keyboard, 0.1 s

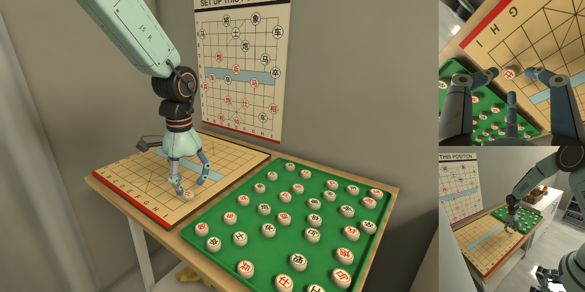R -100 353 536, -1 100 1, 30 -1 95, 53, tips 0 -34 147, 29 17 147, -30 17 147. Base. Camera 413, -2 43 90, 100 4 0

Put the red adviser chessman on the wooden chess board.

> d1 f1 s1
